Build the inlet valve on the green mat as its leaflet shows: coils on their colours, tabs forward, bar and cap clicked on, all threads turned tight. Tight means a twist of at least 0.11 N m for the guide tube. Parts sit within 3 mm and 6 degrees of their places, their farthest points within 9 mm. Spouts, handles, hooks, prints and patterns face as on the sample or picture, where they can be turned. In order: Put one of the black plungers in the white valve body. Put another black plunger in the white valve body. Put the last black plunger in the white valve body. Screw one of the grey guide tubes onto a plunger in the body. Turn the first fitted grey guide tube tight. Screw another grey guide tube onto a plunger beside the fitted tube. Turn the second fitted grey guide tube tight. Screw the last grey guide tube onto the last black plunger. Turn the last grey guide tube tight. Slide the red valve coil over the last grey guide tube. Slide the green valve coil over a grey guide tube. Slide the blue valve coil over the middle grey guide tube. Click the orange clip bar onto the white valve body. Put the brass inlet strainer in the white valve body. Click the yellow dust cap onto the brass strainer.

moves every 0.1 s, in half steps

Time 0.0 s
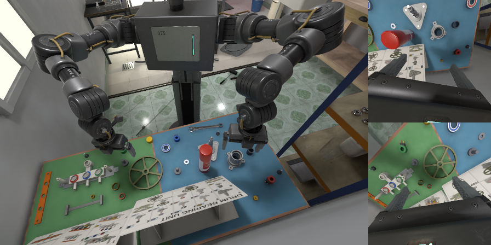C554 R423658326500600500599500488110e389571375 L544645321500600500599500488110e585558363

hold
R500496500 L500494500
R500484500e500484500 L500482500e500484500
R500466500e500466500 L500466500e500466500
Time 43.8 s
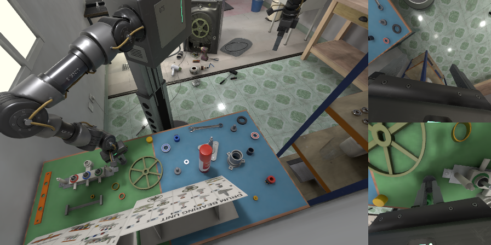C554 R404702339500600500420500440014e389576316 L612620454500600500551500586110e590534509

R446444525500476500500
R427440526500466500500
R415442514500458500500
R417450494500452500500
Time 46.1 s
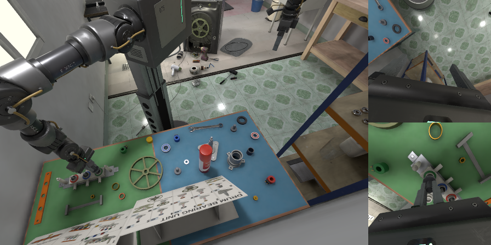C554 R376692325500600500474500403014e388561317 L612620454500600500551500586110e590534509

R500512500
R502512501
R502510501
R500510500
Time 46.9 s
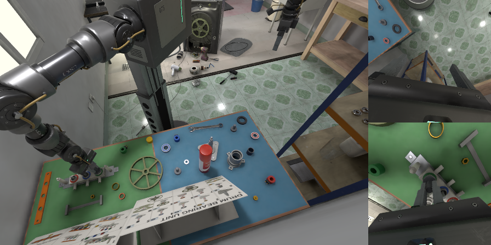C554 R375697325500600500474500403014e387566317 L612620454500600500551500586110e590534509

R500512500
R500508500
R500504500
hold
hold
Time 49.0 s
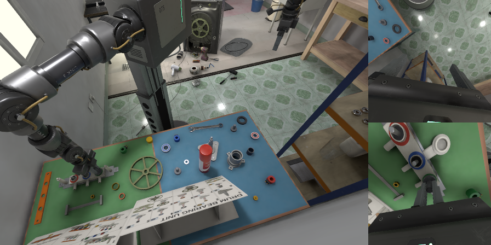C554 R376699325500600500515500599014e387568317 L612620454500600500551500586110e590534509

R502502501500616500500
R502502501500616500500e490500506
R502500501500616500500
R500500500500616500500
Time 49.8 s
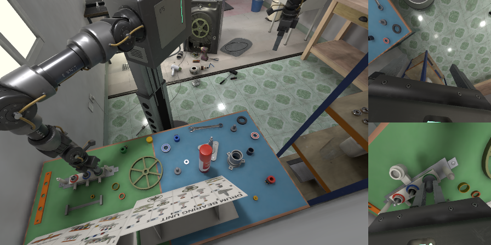C554 R376699325500600500599500489024e386568318 L612620454500600500551500586110e590534509

R500500500500458500500
R500500500500416500500
R499500502500398500500
R499500502500394500500
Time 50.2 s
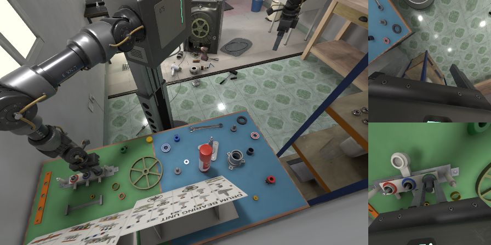C554 R376699325500600500593500536023e386568318 L612620454500600500551500586110e590534509

R502500501500394500500
R500500500500392500500
R500500500500392500500
R500500500500392500500
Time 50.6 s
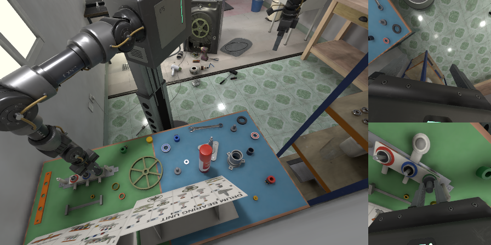C554 R376699325500600500543500590023e386568317 L612620454500600500551500586110e590534509

R500500500500392500500
R500500500500394500500
R500500500500394500500
R499500502500394500500
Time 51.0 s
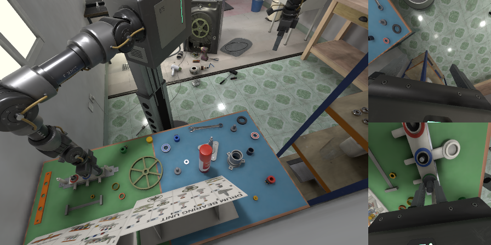C554 R376700325500600500468500595023e387568317 L612620454500600500551500586110e590534509

R500500500500394500500
R500500500500394500500
R500498500500394500500
R500498500500392500500
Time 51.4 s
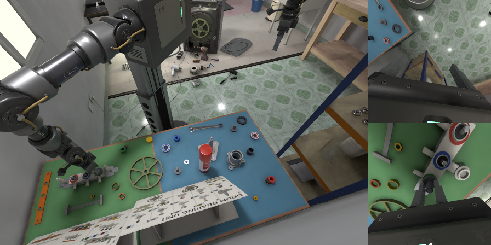C554 R376699325500600500411500546023e387568317 L612620454500600500551500586110e590534509

R500500500500394500500
R499500502500394500500
R500500500500394500500
R500500500500392500500
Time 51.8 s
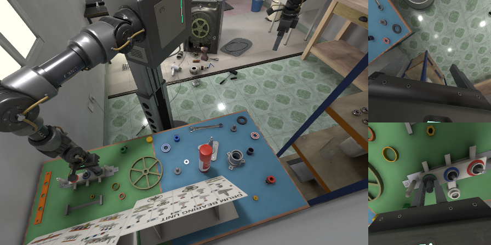C554 R376699325500600500404500471023e387568317 L612620454500600500551500586110e590534509

R500500500500394500500
R500500500500398500477
R500500500500430500500
R500500500500466500500
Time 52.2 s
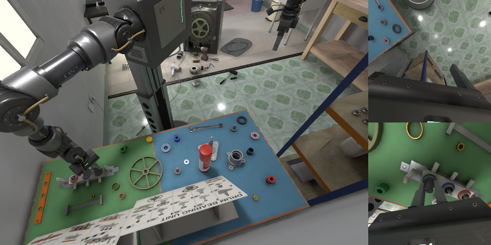C554 R376699325500600500442500418022e387568317 L612620454500600500551500586110e590534509

hold
R500500500500496500500
hold
hold
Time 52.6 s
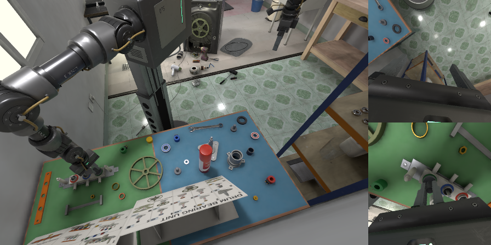C554 R376699325500600500447500415014e387568317 L612620454500600500551500586110e590534509

hold
hold
R500500500498544499500
R500500500498588499500
R500500500500608500500
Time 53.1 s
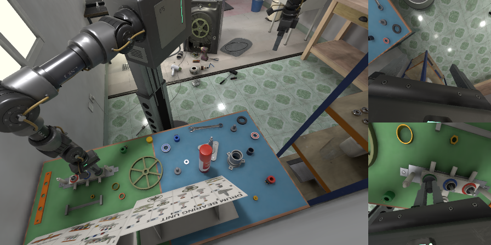C554 R376700325500600500418500443014e387568317 L612620454500600500551500586110e590534509

R502500501500608500500
R502500501498608499500
R502500501498608499500
R502500501500608500500
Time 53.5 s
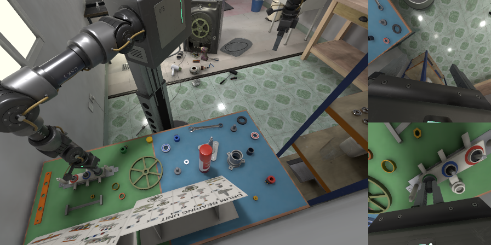C554 R376700325500600500401500517014e387568317 L612620454500600500551500586110e590534509

R502500501500608500500
R502500501500608500500
R502500501500608500500
R502500501500610500500
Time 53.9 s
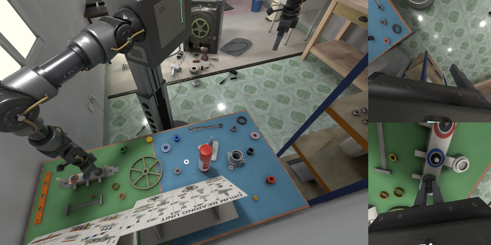C554 R375700325500600500441500581014e387568317 L612620454500600500551500586110e590534509

R502500501500610500500
R502500501498610499500
R502500501498608499500
R502500501500608500500
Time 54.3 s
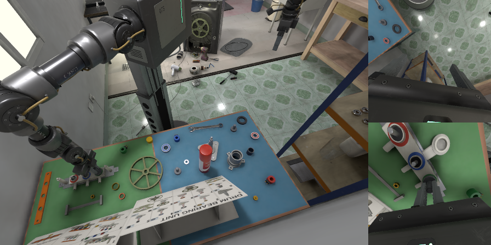C554 R375700325500600500515500599014e387569317 L612620454500600500551500586110e590534509

R502500501500608500500
R502500501500608500500e494498503
R502500501500610500500
R502500501498608499500
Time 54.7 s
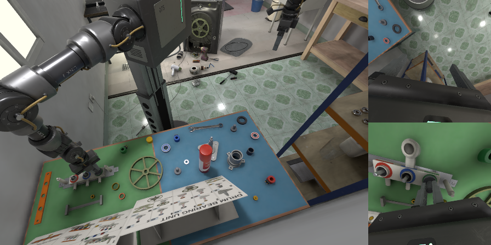C554 R375700325500600500580500559014e386568317 L612620454500600500551500586110e590533509

R502500501498610499500
R502498501500610500500
R502498501500602500510
R500498500500562500509
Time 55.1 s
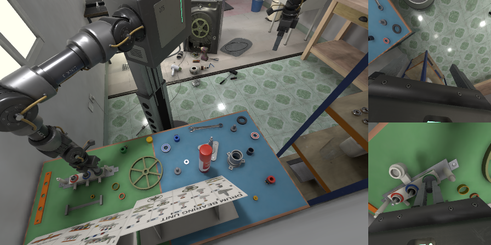C554 R376700325500600500600500490020e386568317 L612620454500600500551500586110e590533509

R500498500500512500500
R500500500500458500500
R500500500500416500500
R500500500500396500500
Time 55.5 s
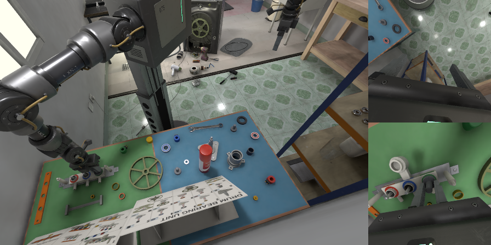C554 R376700325500600500596500527023e386568317 L612620454500600500551500586110e590533509

R498500499500394500500
R500500500500394500500
R500500500500392500500
R499498502500392500500
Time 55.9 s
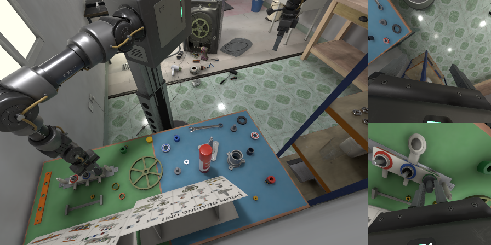C554 R376700325500600500551500586023e387568317 L612620454500600500551500586110e590533509

R499500502500394500500
R500500500500392500500
R500500500500392500500
R500498500500394500500
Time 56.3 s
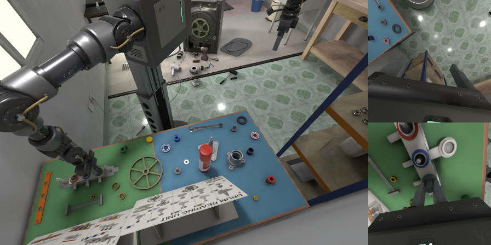C554 R376700325500600500477500597023e387569317 L612620454500600500551500586110e590533509

R500500500500394500500
R500500500500394500500
R500500500500392500500
R500500500500394500500
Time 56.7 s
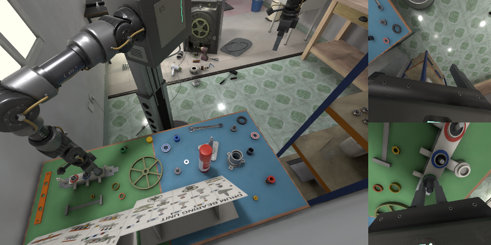C554 R376700325500600500416500554023e387569317 L612620454500600500551500586110e590533509

R499500502498394499500
R499500502498394499500
R502500501500392500500
R500500500500394500500
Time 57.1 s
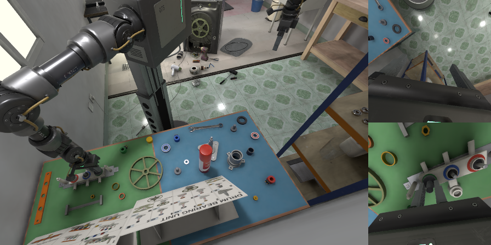C554 R376700325500600500402500481023e387569317 L612620454500600500551500586110e590533509

R500498500500394500500
R500498500500394500500
R500500500500400500477
R500500500500430500500
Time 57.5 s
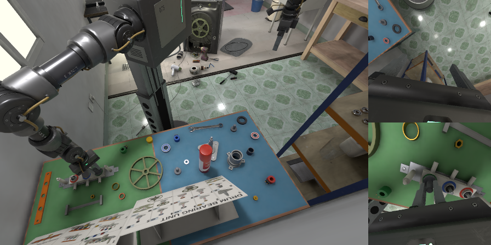C554 R375700325500600500439500421015e388569317 L612620454500600500551500586110e590533509

R502500501500464500500
hold
hold
hold
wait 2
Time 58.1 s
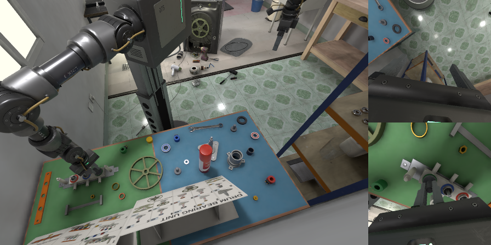C554 R375700325500600500446500416014e388569317 L612620454500600500551500586110e590533509

R502500501498544499500
R502500501498588499500
R502500501500610500500
R502500501500612500500
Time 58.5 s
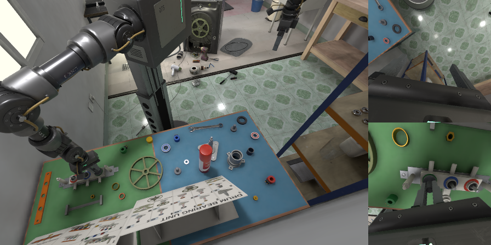C554 R376700325500600500413500451014e387569317 L612620454500600500551500586110e590533509

R502500501500614500500
R502500501500614500500
R502500501500612500500
R502500501500612500500
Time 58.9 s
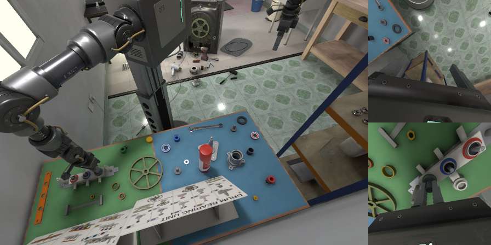C554 R376700325500600500405500530014e387569317 L612620454500600500551500586110e590533509

R502500501500612500500e492500502
R502500501500612500500
R502500501500612500500
R502500501500612500500
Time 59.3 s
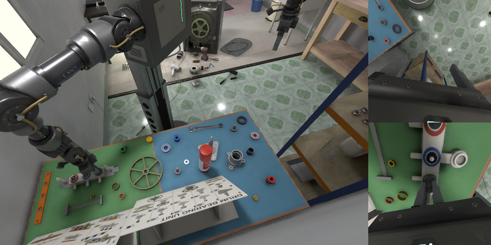C554 R376700325500600500455500589014e387568317 L612620454500600500551500586110e590533509

R502500501500612500500
R502500501500612500500
R502500501500614500500
R502500501498610499500
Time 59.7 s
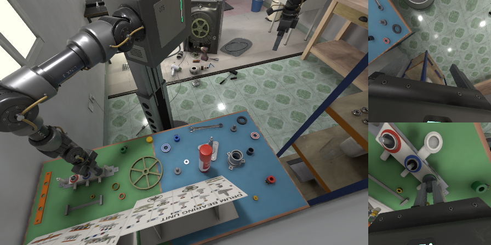C554 R376700325500600500534500594014e386568317 L612620454500600500551500586110e590533509

R502500501498592499500
R502500501500572500500
R499500502500552500500
R499500502500534500500
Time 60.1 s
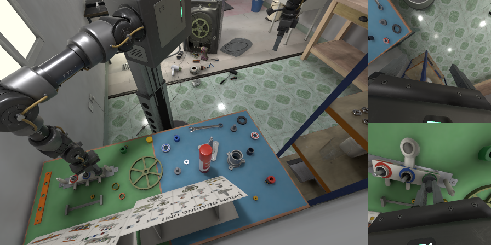C554 R376700324500600500577500563014e387569317 L612620454500600500551500586110e590533509

R500500504500518500500
R501500503
hold
hold
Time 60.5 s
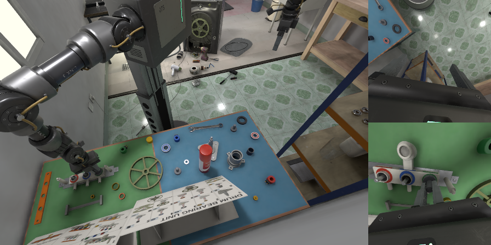C554 R376700324500600499582500557014e386569317 L612620454500600500551500586110e590533509

R501500503500526500500
R501500503500550500500
R501500503501550498500
R501500503501536498500
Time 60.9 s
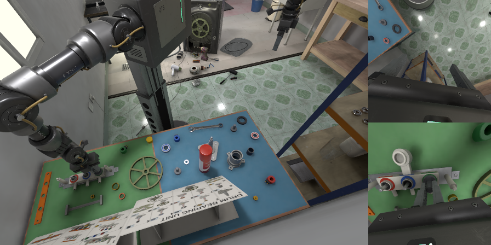C554 R376700325500600500594500535014e386569317 L612620454500600500551500586110e590533509

R502500501500520500500
R502500501
hold
hold
R502500501500500500510
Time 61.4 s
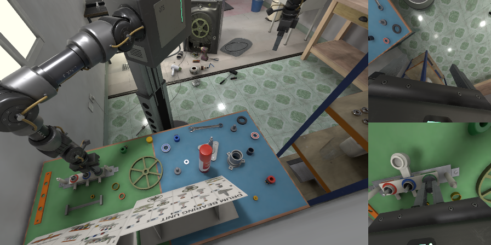C554 R376700325500600500596500527014e386569317 L612620454500600500551500586110e590533509

R502500501500500500508
hold
hold
R498494499
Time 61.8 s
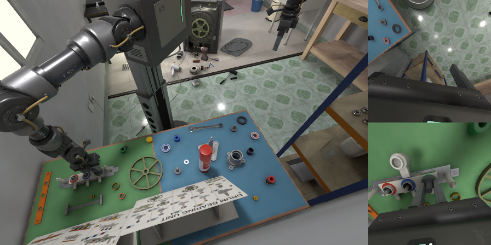C554 R376700325500600500596500527022e386569317 L612620454500600500551500586110e590533509

R498488499
R500474500
R502460501
R509450500500494500500e494446508
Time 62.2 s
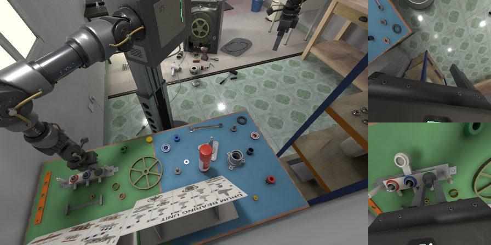C554 R376694325500600500596500527022e386564317 L612620454500600500551500586110e590533509

R527448501500482500500
R549452501500468500511
R570462501500456500500
R584472500500448500500
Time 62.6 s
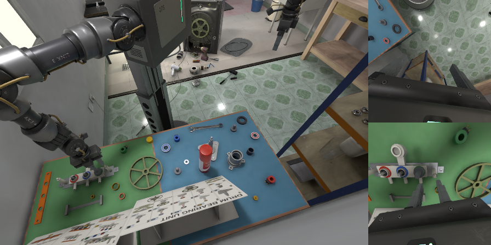C554 R387685325500600499586500550033e386553319 L612620454500600500551500586110e590533509

R593480500500442500500
R596486499502440501500
R598492500502438501500
R599496501500438500500
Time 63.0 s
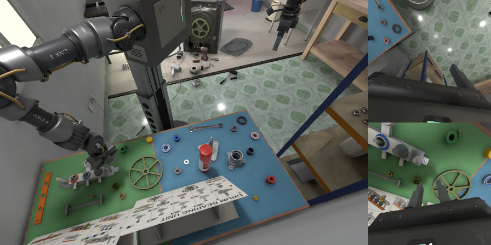C554 R407682325500600500556500583033e387552318 L612620454500600500551500586110e590533509

R598500500500438500500
R598502500500438500500
R598504498500440500500
R598508500500440500500
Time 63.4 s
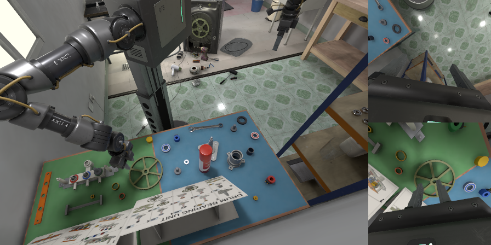C554 R428682325500600499516501599033e389562316 L612620454500600500551500586110e590533509

R599510501500438500500
R598512500500440500500
R598512500500440500500
R597516502499440502500
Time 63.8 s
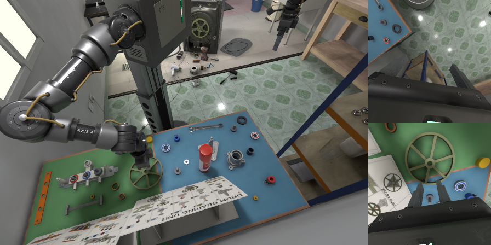C554 R448685325501600500471500596033e396580313 L612620454500600500551500586110e590533509

R597518502499438502500
R596522499500440500500
R595526501500442500500
R586528501500446500500e582556494
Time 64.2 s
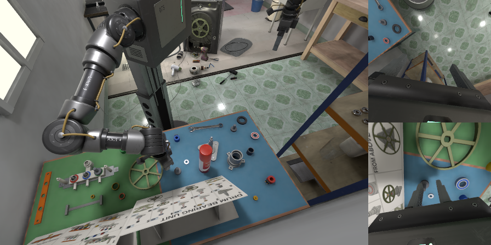C554 R468690325500600500434500575033e410599312 L612620454500600500551500586110e590533509

R574530501499454502500e580532491
R553530499499466502500e560518494
R534530500500478500500
R516524500498488499500
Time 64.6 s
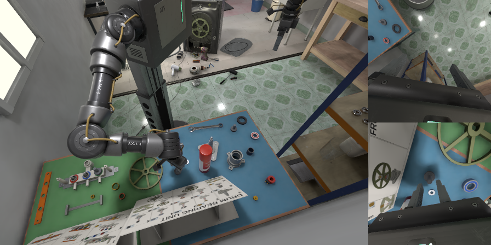C554 R479696325500600500419500558033e424604311 L612620454500600500551500586110e590534509

R504514500
R499506502
R499502502
hold
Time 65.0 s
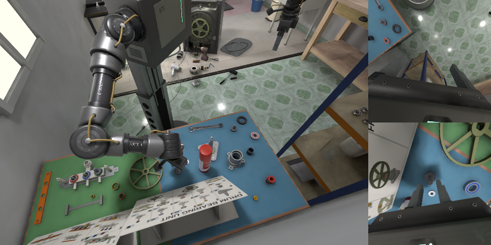C554 R479697325500600499418500558033e424606311 L612620454500600500551500586110e590534509

hold
R500508500
R497518501
R497532501
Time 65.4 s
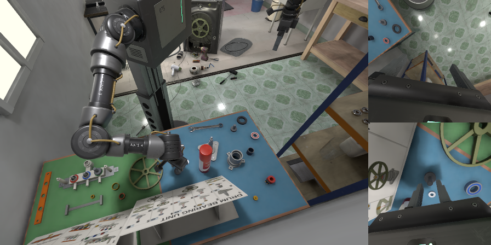C554 R479700325500600499418500558033e424607312 L612620454500600500551500586110e590534509

R497540501
R499536502
R500526500501500498467
R500514500
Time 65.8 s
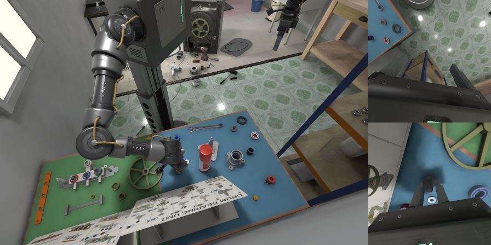C554 R478707325500600500418500558020e425610313 L612620454500600500551500586110e590534509

R500506500500500500500
R500500500
hold
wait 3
R500492500
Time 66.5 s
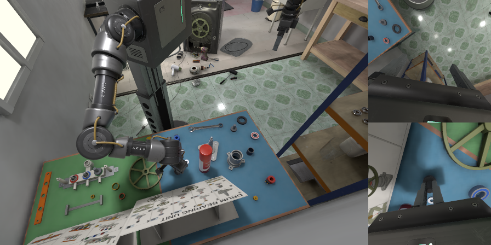C554 R478707325500600500418500558014e425610313 L612620454500600500551500586110e590534509

R496480500500498500500
R485466499500490500500
R470456500500480500500
R446452498500466500500
